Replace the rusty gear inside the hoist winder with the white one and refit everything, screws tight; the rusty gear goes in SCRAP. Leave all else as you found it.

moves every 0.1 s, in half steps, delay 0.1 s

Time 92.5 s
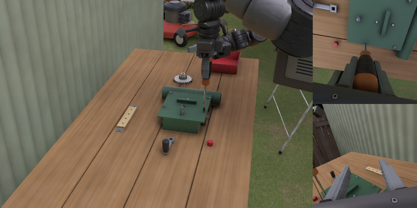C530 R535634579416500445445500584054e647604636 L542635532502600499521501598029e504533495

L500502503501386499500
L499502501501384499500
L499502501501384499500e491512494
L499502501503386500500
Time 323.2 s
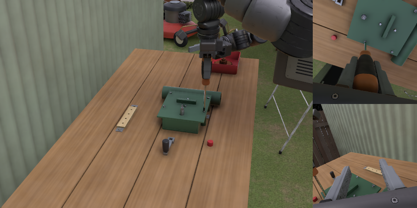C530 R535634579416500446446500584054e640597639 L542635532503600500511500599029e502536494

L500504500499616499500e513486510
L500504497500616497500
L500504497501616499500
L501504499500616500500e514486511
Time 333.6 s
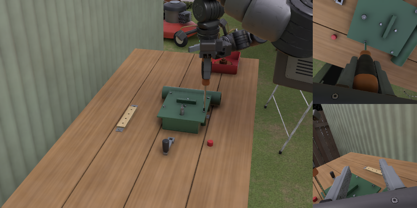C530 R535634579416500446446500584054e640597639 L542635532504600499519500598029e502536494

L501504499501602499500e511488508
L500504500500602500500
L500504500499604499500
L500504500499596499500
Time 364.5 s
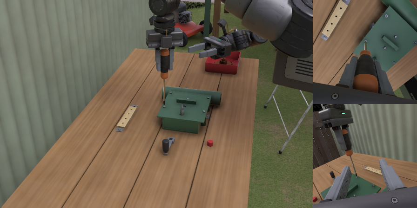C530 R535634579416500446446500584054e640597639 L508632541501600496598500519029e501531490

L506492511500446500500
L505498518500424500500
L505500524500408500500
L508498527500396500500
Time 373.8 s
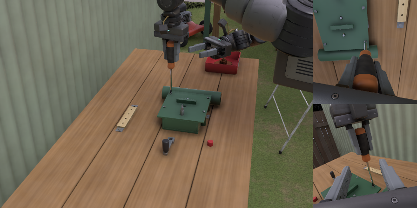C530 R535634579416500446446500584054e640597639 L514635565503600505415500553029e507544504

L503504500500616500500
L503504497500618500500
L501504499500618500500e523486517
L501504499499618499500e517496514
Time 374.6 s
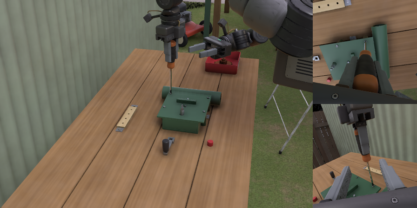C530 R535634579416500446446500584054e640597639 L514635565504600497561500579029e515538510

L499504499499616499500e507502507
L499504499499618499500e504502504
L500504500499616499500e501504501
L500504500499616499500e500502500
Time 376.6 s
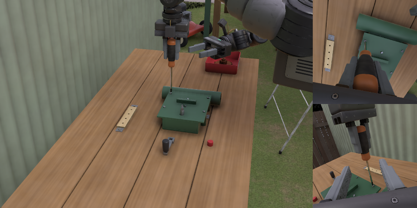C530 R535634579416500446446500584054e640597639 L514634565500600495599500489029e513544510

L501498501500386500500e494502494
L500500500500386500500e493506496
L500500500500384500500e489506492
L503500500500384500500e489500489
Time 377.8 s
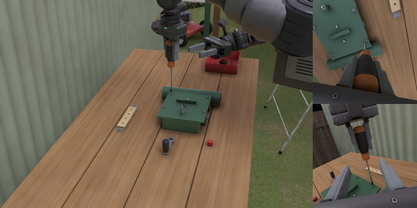C530 R535634579416500446446500584054e640597639 L514634565503600504426500568029e506546504

L499500501500394500500e500496497
L499506501500432500500
L501512499500474500500e503498503
L501510499
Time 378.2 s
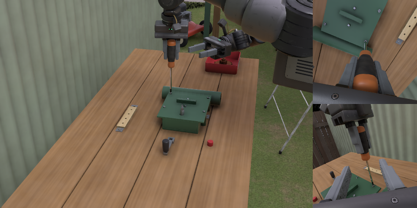C530 R535634579416500446446500584054e640597639 L514634566501600505400500507029e506547504

hold
hold
hold
L500504500499546499500
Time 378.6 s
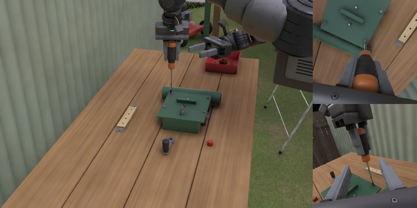C530 R536634579416500446446500584054e640597639 L514635565500600505400500502029e506546504

L501504499499592499500
L501504499500614500500e511478505
L503504497500616500500
L501504499500616500500
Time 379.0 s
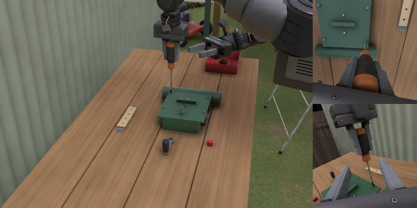C530 R535634579416500446446500584054e640597639 L514635565503600505410500543029e508543505

L501504499499618501500e527470515
L501504499499616501500e526478517
L501504499500616500500e519492515
L500504497499618499500e513502513
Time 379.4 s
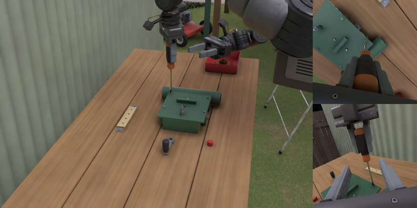C530 R536634579416500446446500584054e640597639 L515635565505600501481500598029e512538507

L500504497499618499500e509508511
L500504497500616500500e504512510
L500504497500614500500e507508510
L499504499499616499500e509506508
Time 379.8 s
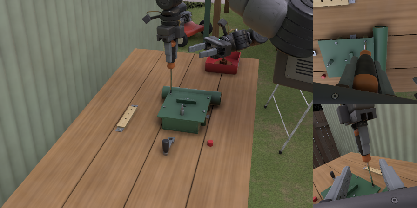C530 R535634579416500446446500584054e640597639 L514635565504600497561500580029e514538509

L499504499499616499500e506506508
L499504499499616499500e503506506
L500504500499616499500e500504500
L500504500499616499500e500502500
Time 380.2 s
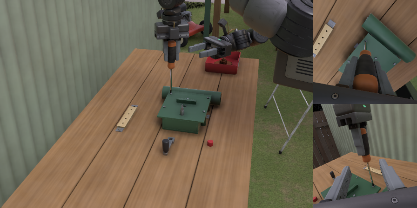C530 R535634579416500446446500584054e640597639 L514635565500600495600501509029e516539511

L500504500499618499500e499500499
L500504500499618499500e496496493
L500504500499616499500e496496493
L500504500499616499500e493498493
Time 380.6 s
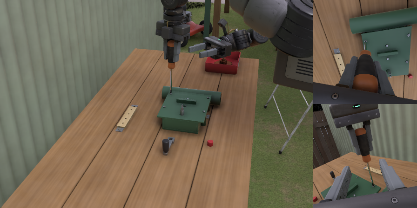C530 R536634579416500446446500584054e640597639 L514635565495600497573501432029e516538511

L499504501499608499500
L500498500499558499500
L500492500499498499500
L501490499499442499500
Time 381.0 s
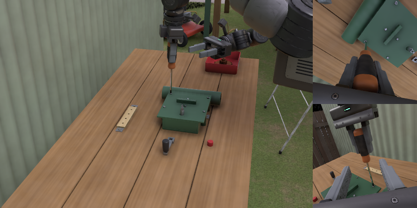C530 R535634579416500446446500584054e640597639 L514635565494600500515501401029e515536509

L501494499500406500500
L500498497500390500500
L500500497500386500500
L501500499501386501500e492522500
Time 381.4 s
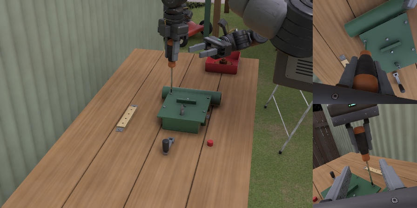C530 R536634579416500446446500584054e640597639 L514634565496600496567500426029e514540510

L501500499501386501500
L501498499500386500500e496510499
L501498499500386500500e499500499
L501498501501386501500e496500496
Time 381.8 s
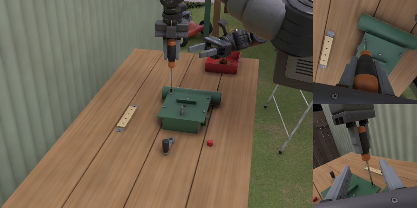C530 R535634579416500446446500584054e640597639 L514634565500600495600500500029e512544510

L500500500501388501500e490504493
L501500499500386500500e490506493
L503500500500384500500e489508492
L501500501500386500500e489504489
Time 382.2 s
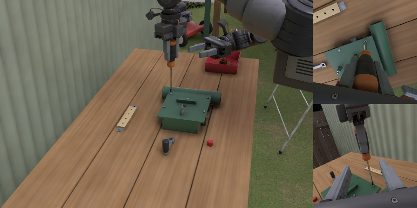C530 R535634579416500446446500584054e640597639 L514634565503600496574500567029e511545509

L499498501500386500500e486504486
L500498500500386500500e486502486
L501500501500386500500e489502489
L500500500501386501500e489502489
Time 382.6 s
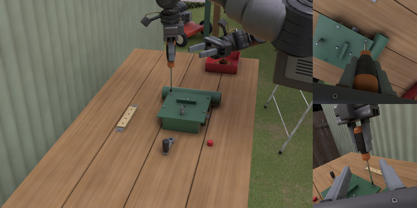C530 R535634579416500446446500584054e640597639 L515634565505600500490501599029e508546506

L500500500501386501500e490502490
L500498500500384500500e491504492
L499498501501386499500e496500496
L499500501501386499500e499500499
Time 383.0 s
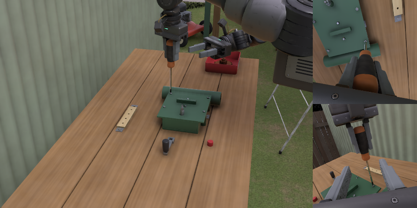C530 R535634579416500446446500584054e640597639 L514634565503600504419500559029e506546504

L499500501500394500500e503494500
L501506499500432500500
L501512499
L499510499500496500500
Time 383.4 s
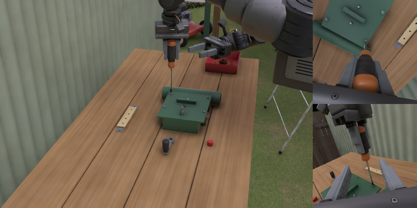C530 R535634579416500446446500584054e640597639 L514634566500600505400500493029e506546504

hold
hold
hold
L501504499500546500500
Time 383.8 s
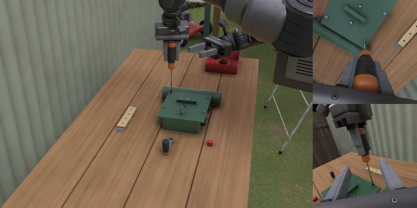C530 R535634579416500446446500584054e640597639 L514635565500600505400500491029e506547504

L501504499500592500500
L501504499499614499500e513476507
L501504499497616500500
L503504500499618501500
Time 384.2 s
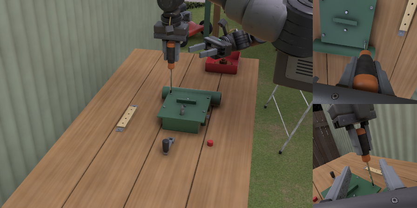C530 R535634579416500446446500584054e640597639 L514635565503600505409500541029e507544504

L503504497499618501500e524474515
L501504499500616500500
L500504497499614499500
L500504497499616499500e514500514
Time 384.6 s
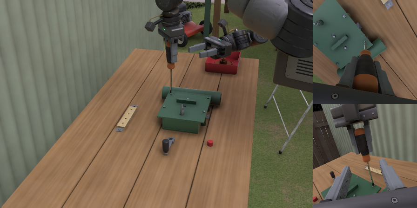C530 R536634579416500446446500584054e640597639 L515635565505600502470500596029e511538507

L500504497500616500500e509506511
L500504497500616500500e509508511
L500504497500616500500e507508510
L499504499500614500500e504512510
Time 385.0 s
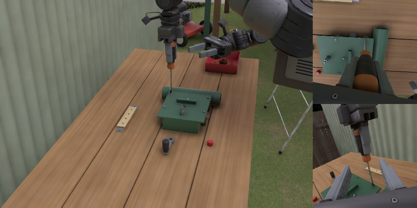C530 R535634579416500446446500584054e640597639 L514635565504600497552500586029e514538509

L499504499499614499500e507506510
L500504500499616499500e507504507
L500504500500618500500e504502504
L500504500499616499500e501504501
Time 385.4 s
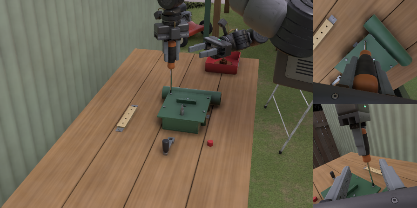C530 R535634579416500446446500584054e640597639 L514635565501600495598501520029e516539511

L499504501499616499500e497506500
L500504500499616499500
L500504500500616497500e494496494
L500504500499616499500e490504493
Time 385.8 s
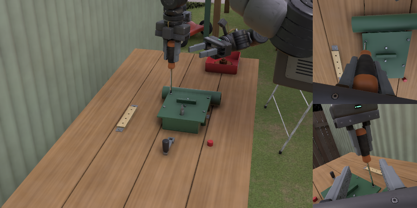C530 R535634579416500446446500584054e640597639 L514635565496600496580501440029e516538511

L500504500499604499500
L500498500
L500490500499498499500
L501490499499442499500
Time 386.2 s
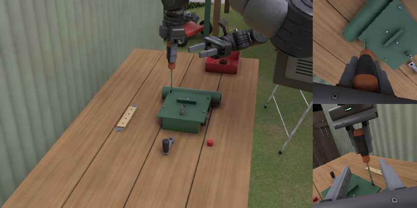C530 R535634579416500446446500584054e640597639 L514635565494600499526501404029e515537509

L501494499500406500500
L501498499500390500500
L499498499501386501500
L501500499501386501500
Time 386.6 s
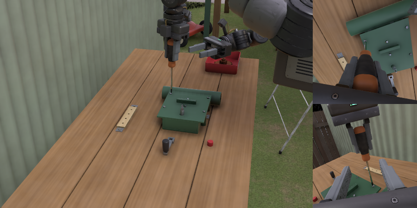C530 R535634579416500446446500584054e640597639 L514634565497600496575500434029e514540510

L501500499500386500500e496510499
L501500499500386500500
L503498500501388501500e494506497
L503500500501386501500e493500493
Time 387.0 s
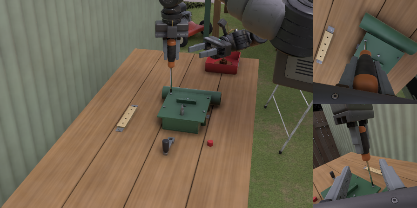C530 R535634579416500446446500584054e640597639 L514634565501600495599500512029e513544510

L500500500500386500500e491500492
L500500500500386500500e489504489
L501500501500386500500e487504487
L501498501500388500500e486504486
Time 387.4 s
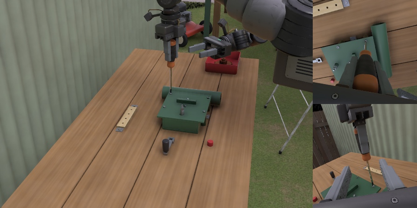C530 R535634579416500446446500584054e640597639 L514634565504600497558500582029e511545508

L500498500500388500500e486502486
L500500500500386500500
L501500501501384501500e487504487
L500500500500384500500e491500492
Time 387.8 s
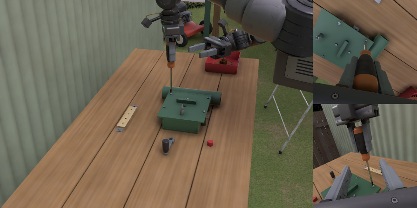C530 R535634579416500446446500584054e640597639 L515634565505600500489501599029e508547506

L500498500500386500500e494494492
L499498501500386500500
L499498501500386500500e496504496
L499500499500386500500e499494496
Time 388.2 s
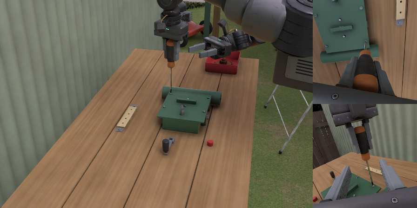C530 R535634579416500446446500584054e640597639 L514634565503600504413500550029e506547504

L499500499501392501500e501492499
L500506500500432500500
L500512500500476500500
L500510500500496500500
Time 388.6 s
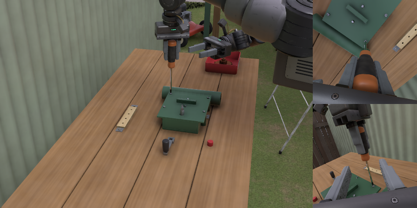C530 R535634579416500446446500584054e640597639 L514635565499600505402500482029e506547504

hold
hold
L501504499500540500500
L501504499499582499500
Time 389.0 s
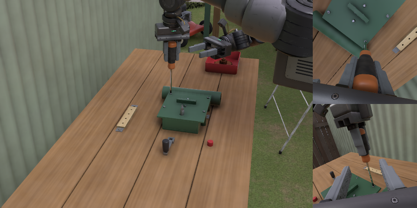C530 R535634579416500446446500584054e640597639 L514635566499600505402500480029e506548504

L501504499499600499500e509478503
L501504499499602499500
L501504499499602501500
L501504499499602501500
